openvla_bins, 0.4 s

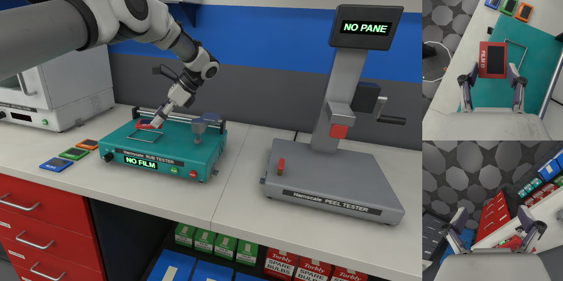R 476 200 58, -5 89 46, -47 -42 78, 96. L -166 -66 750, -67 68 29, -8 -45 89, 59. Camera 461, 4 -89 -46

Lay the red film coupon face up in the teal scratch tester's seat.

128 128 128 128 128 128 255 106 133 163 127 176 152 133
